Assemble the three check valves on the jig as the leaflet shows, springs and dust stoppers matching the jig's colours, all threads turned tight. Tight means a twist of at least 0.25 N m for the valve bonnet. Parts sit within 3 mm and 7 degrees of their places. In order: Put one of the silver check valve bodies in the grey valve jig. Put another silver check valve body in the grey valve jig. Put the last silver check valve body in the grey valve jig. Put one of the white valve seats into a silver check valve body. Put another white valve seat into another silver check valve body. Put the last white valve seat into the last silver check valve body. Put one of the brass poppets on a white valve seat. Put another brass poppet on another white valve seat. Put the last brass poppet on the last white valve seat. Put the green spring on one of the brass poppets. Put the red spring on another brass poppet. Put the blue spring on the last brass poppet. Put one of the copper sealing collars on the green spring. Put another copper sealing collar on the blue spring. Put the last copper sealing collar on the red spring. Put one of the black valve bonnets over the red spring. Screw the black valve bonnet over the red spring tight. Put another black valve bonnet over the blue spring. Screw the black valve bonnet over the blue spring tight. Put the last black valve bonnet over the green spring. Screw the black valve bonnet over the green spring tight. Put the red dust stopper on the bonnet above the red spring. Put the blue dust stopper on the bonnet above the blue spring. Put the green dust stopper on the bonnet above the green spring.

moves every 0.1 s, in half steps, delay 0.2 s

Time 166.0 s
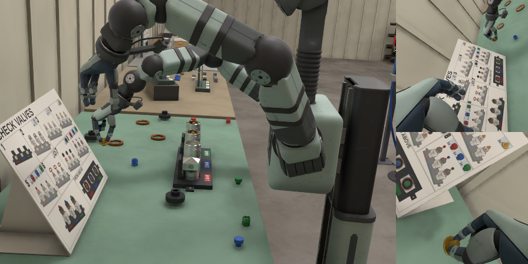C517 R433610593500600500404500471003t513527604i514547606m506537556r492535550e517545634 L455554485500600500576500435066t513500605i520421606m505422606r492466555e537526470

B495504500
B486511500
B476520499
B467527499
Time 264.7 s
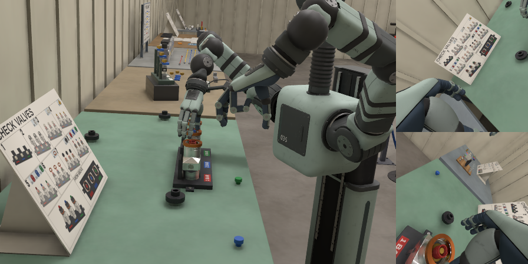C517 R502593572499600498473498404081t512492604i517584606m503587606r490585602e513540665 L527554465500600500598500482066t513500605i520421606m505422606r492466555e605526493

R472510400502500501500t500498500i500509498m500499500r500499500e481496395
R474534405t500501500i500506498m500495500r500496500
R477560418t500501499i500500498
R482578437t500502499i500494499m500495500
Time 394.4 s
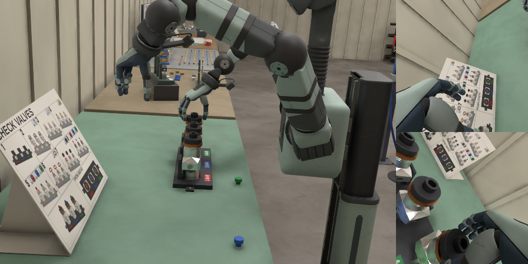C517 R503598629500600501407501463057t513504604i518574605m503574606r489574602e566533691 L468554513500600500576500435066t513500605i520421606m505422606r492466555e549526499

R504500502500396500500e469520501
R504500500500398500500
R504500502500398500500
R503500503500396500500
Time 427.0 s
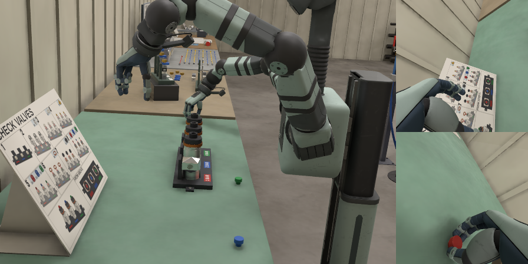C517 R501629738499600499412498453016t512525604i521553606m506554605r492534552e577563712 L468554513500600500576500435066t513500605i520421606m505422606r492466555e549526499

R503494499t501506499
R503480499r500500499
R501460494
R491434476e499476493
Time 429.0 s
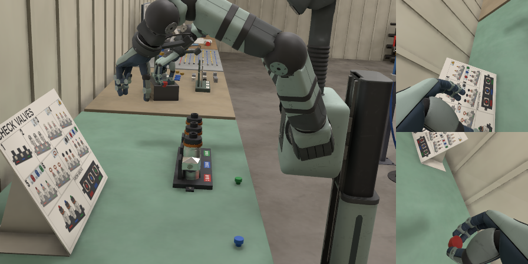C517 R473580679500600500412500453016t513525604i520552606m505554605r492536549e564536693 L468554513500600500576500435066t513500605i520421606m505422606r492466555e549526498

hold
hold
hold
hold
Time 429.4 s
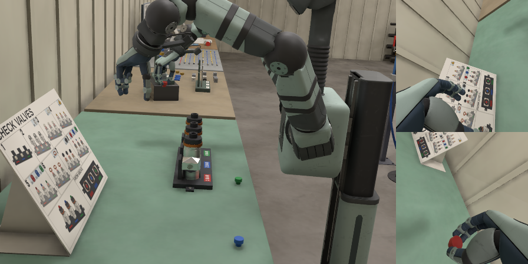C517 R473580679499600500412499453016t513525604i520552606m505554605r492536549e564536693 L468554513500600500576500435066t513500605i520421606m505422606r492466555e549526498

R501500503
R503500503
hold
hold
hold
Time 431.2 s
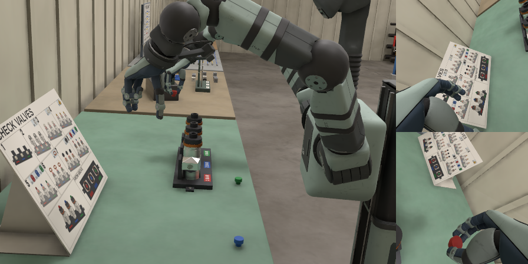C517 R485580639499600499412499453016t513525604i520552606m505554605r492536549e576536651 L479554473500600499576499435066t513500605i520421606m505422606r492466555e561526457

B476562499
B477559500
R501500503t500506498m501498500 B478555500
B480550500
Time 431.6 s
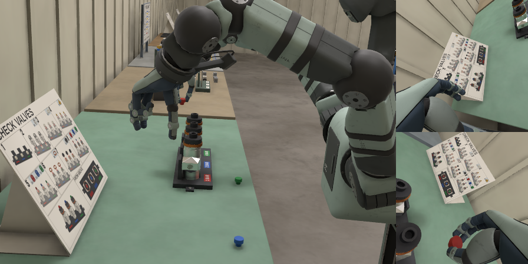C517 R493580609499600500412499453016t513525604i520552606m505554605r492536549e584536623 L487554443500600500576500435066t513500605i520421606m505422606r492466555e568526428

B482545500
B485538500
B488530500
B491522500
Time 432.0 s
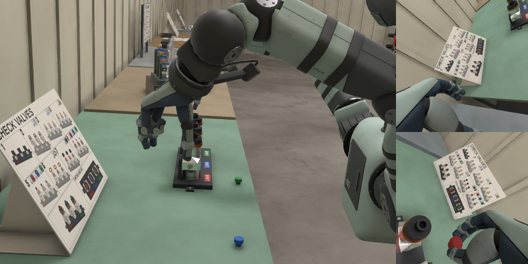C517 R500580586499600500412499453016t512525604i520552606m506554605r492536549e590536599 L494554419500600500576500435066t513500605i520421606m505422606r492466555e575526405

B494514499
hold
hold
hold
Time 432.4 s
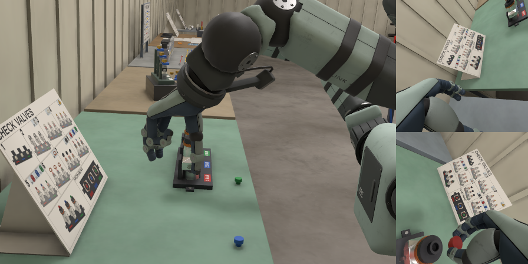C517 R503580575499600500412499453016t512524604i520552606m506554605r492536549e593536588 L497554409500600500576500435066t513500605i520421606m505422606r492466555e578526394

hold
hold
hold
hold
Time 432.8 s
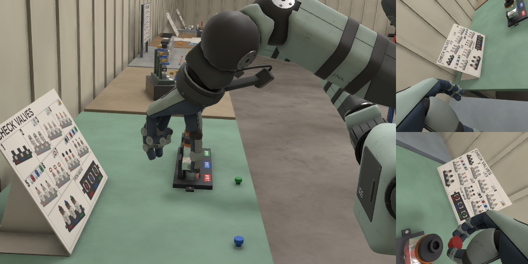C517 R503580576500600499411499454016t512524604i520552606m506554605r492536549e593536588 L496554410500600499576499435066t513500605i520421606m505422606r492466555e578526394

Rt502507499
hold
hold
R502506496
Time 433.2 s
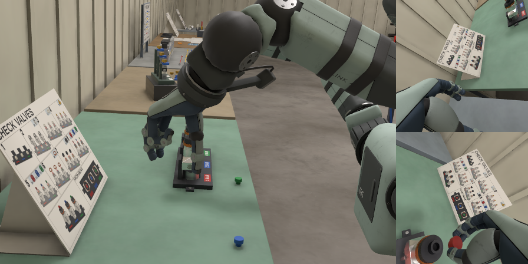C517 R503580576499600500411499453016t512524604i520552606m506554605r492536549e593536588 L497554409500600500576500435066t513500605i520421606m505422606r492466555e578526394

R502512496
R502514496500498500500
R502514496
R501508498
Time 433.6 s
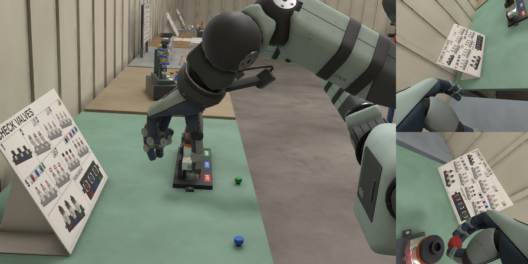C517 R503581575499600500411499453016t513525604i520552606m506554605r492536549e593536589 L497554409500600500576500435066t513500605i520421606m505422606r492466555e578526394

hold
hold
hold
R502516496
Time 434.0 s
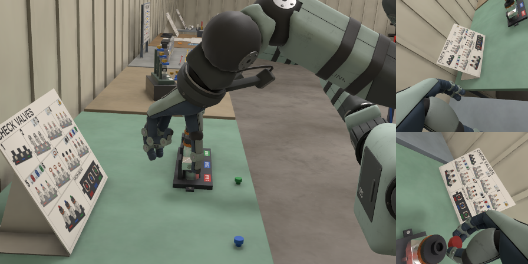C517 R502583575500600500412499453016t513525604i520552606m506554605r492536549e593537589 L497554409500600500576500435066t513500605i520421606m505422606r492466555e578526394

R502532495
R502536496
R501532498
R503526499
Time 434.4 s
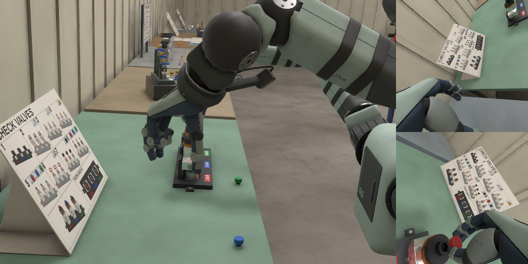C517 R502588574500600500412500453016t513525604i520552606m506554605r492536549e593538590 L497554409500600500576500435066t513500605i520421606m505422606r492466555e578526394

R502518501
R502512501
hold
R503500499
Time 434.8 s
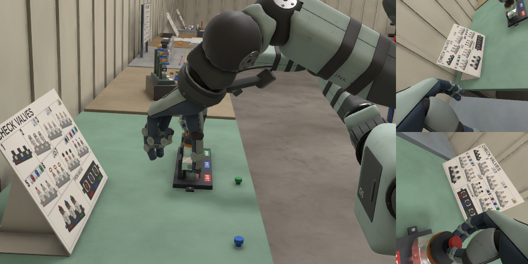C517 R502593574500600500412499453016t513524605i520552606m506553605r492536549e593541592 L497554409500600500576500435066t513500605i520421606m505422606r492466555e578526394

hold
Rt501505499i500496499
Rt500502500i500499500m500499500
Rt500499500i500501500m500501500
hold
Rt500499500i500501500m500502500
Rt500499500i500502500
Rt500497500i500504500m500503500
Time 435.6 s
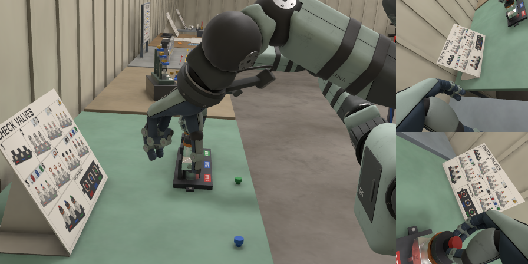C517 R502593574500600499412499453019t512523605i520553606m506555605r492536549e593541592 L497554409500600500576500435066t513500605i520421606m505422606r492466555e578526394

Rt500494500i500508500m500505500r500499502
Ri500506500r500499504
Rt500498500r500499504
Rr500499504
Rt500501500
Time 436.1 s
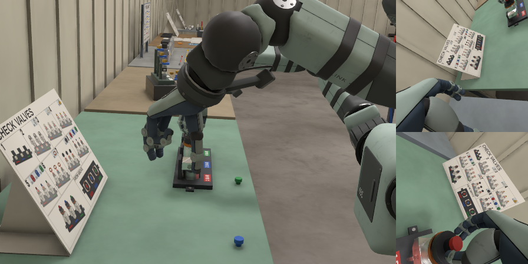C517 R502594574500600500412499453029t512518605i520560606m506559605r492535551e593541592 L497554409500600500576500435066t513500605i520421606m505422606r492466555e578526394

hold
Rr500500501
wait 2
R503480497
R505466489m500501500
R517478451t500499500
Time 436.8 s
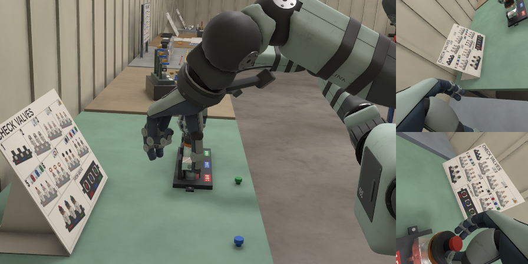C517 R502594574500600499412499453030t512518605i520561606m506560605r492534555e593541593 L497554409500600500576500435066t513500605i520421606m505422606r492466555e578526394

R531500411502500501500
R537516392
R539526388
R539532388e485496489
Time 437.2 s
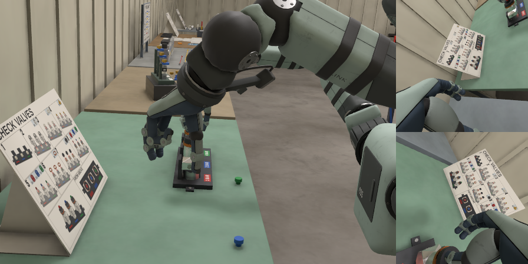C517 R505590564499600500412499453031t512518605i520561606m506561605r492534555e595538591 L497554409500600500576500435066t513500605i520421606m505422606r492466555e578526394

R539534388e476494481
R538536390e467486470
R538536390e461480459
R538538390e455478447
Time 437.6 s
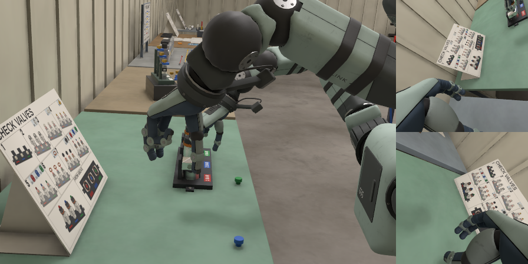C517 R513597539499600500412500453031t512517605i520561606m506561605r492534555e593536588 L497554409500600500576500435066t513500605i520421606m505422606r492466555e578526394

R537538392e452480435
R537540392e448482425
R536542394500498500500e447484413
R535548397e445490406
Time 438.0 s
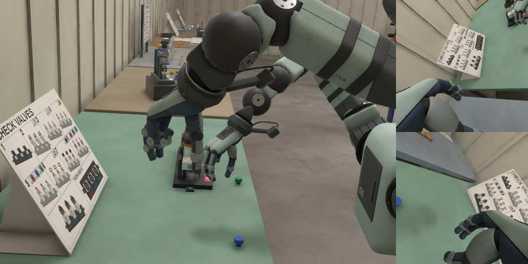C517 R521605515500600501412500453031t512517605i520561606m506561605r492534555e584531577 L497554409500600500576500435066t513500605i520421606m505422606r492466555e578526394

R533550405e448500405
R525544433
R514536464
R507520488
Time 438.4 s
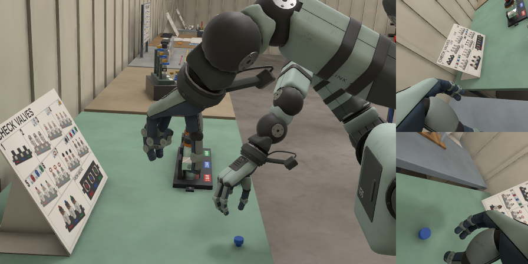C517 R528616492500600501412501452031t512517605i520561606m506561605r492534555e572529557 L497554409500600500576500435066t513500605i520421606m505422606r492466555e578526394

hold
hold
hold
R504514495
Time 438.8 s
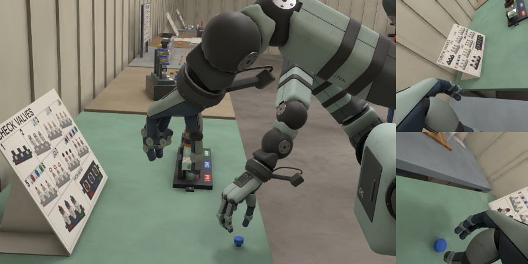C517 R530621487500600501412500452031t512517605i520561606m506561605r492534555e569530551 L497554409500600500576500435066t513500605i520421606m505422606r492466555e578526394

R508530492497500501500
R509536495
R506532501499500502500
R504518502
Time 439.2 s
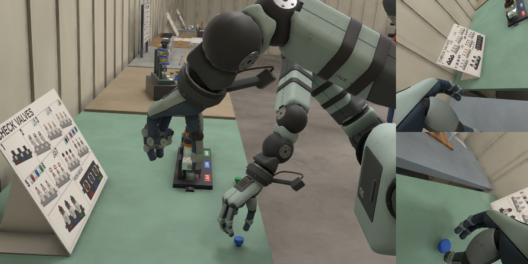C517 R531624485500600500412500452031t512517605i520561606m506561605r492534555e567532549 L497554409500600500576500435066t513500605i520421606m505422606r492466555e578526394

hold
hold
Rt500503500i500496500m499498500
Rt500506500i500493500m499495500
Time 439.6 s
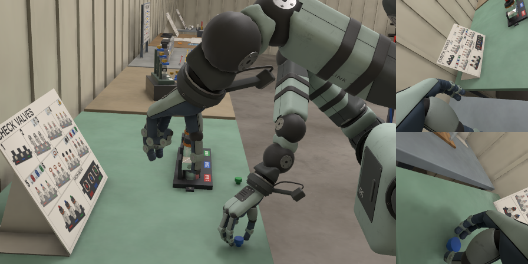C517 R531629485499600500412499452031t512517605i520561606m506561605r492534555e565534548 L497554409500600500576500435066t513500605i520421606m505422606r492466555e578526394

Rt500506500i500493500m500495500
Rt500506500i500492500m500495500
Rt500505500i500493500m500495500
Rt500501500i500497499m500495500
